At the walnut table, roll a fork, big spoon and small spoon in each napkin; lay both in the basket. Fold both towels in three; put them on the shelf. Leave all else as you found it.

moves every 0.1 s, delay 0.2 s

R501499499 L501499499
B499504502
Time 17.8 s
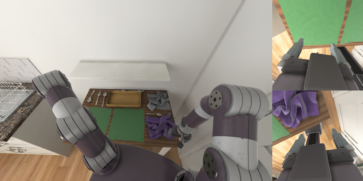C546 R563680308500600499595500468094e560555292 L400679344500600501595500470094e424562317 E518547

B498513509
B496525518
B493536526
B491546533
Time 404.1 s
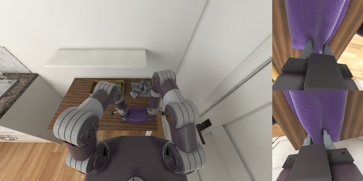C552 R525711341497599511501489599045e527584332 L473710342503599510500510401045e465587316 E500552

R500500496 L500500496
R500500496500500500506 L500500496500500500506
R500500496 L500500495
R499500496500500500506 L500500495500500500505
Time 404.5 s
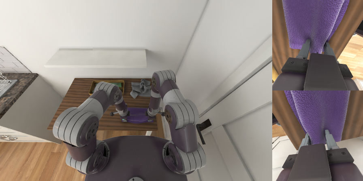C552 R525711340497599511501489599057e527584332 L473711341503599510500510401057e465587315 E500552

R499500495 L500500495
R500499495500500500506 L500499496500500500506
R500499496 L500498496
R500499496499500500505 L500499495499500500506
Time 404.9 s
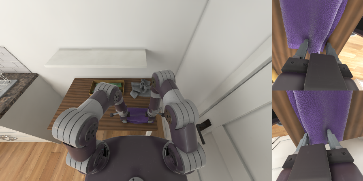C552 R525711338497599511501489599069e526584332 L473711340503599510500510401068e465587315 E500552

R500499496 L500501496
R500498496500500500506 L500501496500500500506
R500499496 L500500496
R500500495500500500506 L500500495500500500506
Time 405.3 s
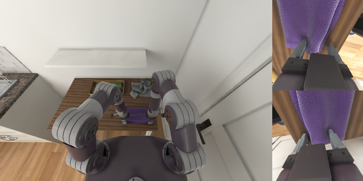C552 R525711337497599510501490599080e526584331 L473711338503600509500510400080e466587315 E500552

R500501495 L500500495
R500500496 L500500496
L500501497
hold
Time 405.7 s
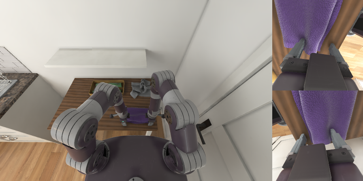C552 R525711335497599510501490599086e526584331 L473711337503599510500510400086e466587314 E500552

hold
R500499499500500500492 L500499499500500500492
R500498501 L500495503
R500496503500500500491 L501492507500500500492
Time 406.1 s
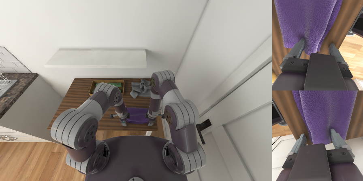C552 R525711335497599510501490599085e526584331 L473711337503599510500510400086e466587314 E500552

R500495505 L501492509
R500495504500500500492 L500494509500500500492
R500496503 L500496506
R500497501500500500492 L500497502500500500492
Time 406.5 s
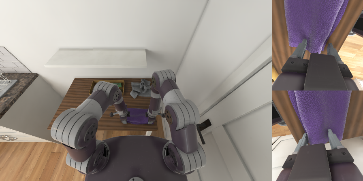C552 R525710337497599510501490599060e526583331 L473709340503599510499510401063e465585314 E500552

R500498500 L500497500
R500498500500500500492 L500497500500500500492
R500498500
R500497500501500500492 L500498500500500500492
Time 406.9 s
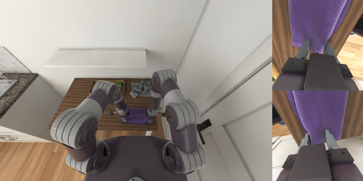C552 R525709338497599510501490599044e527582331 L473707341503599510499510400048e465584315 E500552

L500498500
R499498500500500500492 L500497500500500500492
R500498500
R500498500500500500492 L500498500501500500492
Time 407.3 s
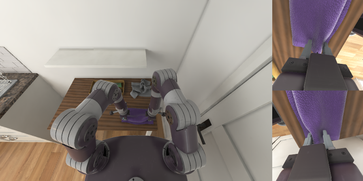C552 R525708338497599511501489599028e527581330 L473707341503599509499510400031e465584315 E500552

R500498500 L500498500
R500497501500500500492 L500497500500500500492
hold
R500498500500500500494 L500498500500500500493
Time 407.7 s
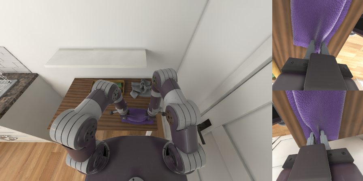C552 R525708338497599510501490599015e527581330 L473706342503599510499510401016e465583314 E500552

hold
R500499500500500500495 L500499499500500500495
L500499499
R500499499 L500499499500500500495
